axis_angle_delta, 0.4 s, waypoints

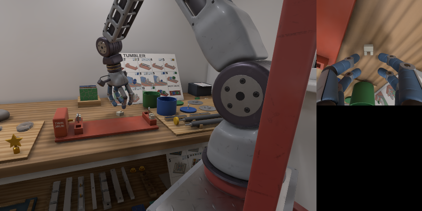R 843 -120 55, 0 -22 -97, 100 2 -1, 39, tips 18 -28 147, 18 27 147, -18 27 147, -18 -27 146. Base. Camera 205 420 290, 60 -75 -28, -78 -63 3

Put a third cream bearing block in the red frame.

position: 0.0 0.0 -1.0; rotation: 0.99 -0.11 0.10 2.9; gripper: 3.9; thumb: 0.0 0.1 -0.1; index: 0.0 -0.1 -0.1; middle: 0.0 -0.1 0.0; ring: 0.0 0.0 0.0
base: 0.0 0.0 0.0
